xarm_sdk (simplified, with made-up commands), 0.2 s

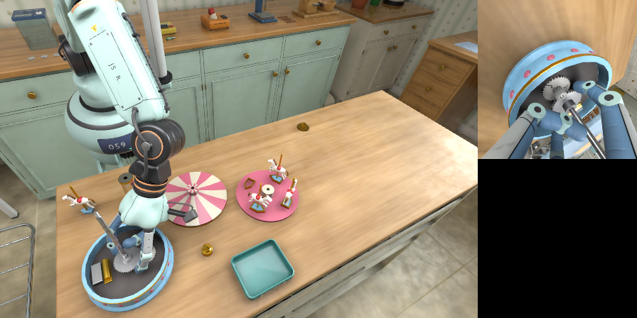R 549 -17 30, 27 -43 -86, 45 -73 51, 52, tips 0 29 102, 32 18 150, -33 18 150. Base. Camera 842 59 548, -62 33 -71, 45 89 3
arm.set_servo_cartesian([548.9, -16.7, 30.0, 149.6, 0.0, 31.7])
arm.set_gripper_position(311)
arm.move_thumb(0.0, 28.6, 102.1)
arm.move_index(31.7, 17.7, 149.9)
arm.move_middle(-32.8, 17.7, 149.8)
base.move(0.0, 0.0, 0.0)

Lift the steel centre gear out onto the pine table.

arm.set_servo_cartesian([548.9, -16.7, 37.5, 149.7, 0.0, 31.7])
arm.set_gripper_position(219)
arm.move_thumb(0.0, 27.7, 101.5)
arm.move_index(25.3, 15.9, 148.7)
arm.move_middle(-26.7, 15.4, 148.7)
base.move(-0.1, 0.2, 0.0)
